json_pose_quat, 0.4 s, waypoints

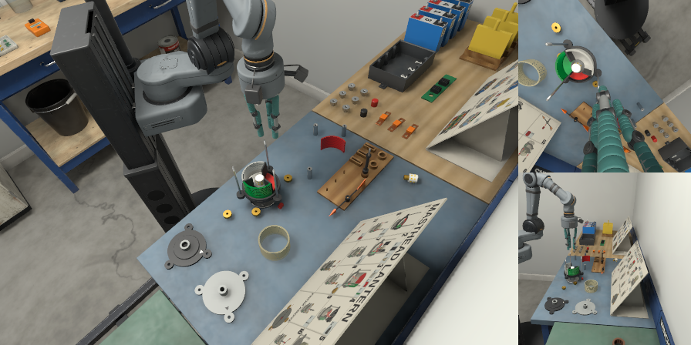R 301 -273 1043, 0 -1 -100, -49 87 -1, 29. Base. Camera 193 -894 1667, 6 62 -78, 96 -25 -12
{"arm": {"position": [0.301, -0.273, 1.043], "rotation": [0.001, 0.252, -0.968, 0.003], "gripper": 0.029}, "base": [0.000, 0.000, 0.000]}

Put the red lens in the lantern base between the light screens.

{"arm": {"position": [0.458, -0.236, 0.997], "rotation": [-0.002, 0.257, -0.966, 0.001]}}
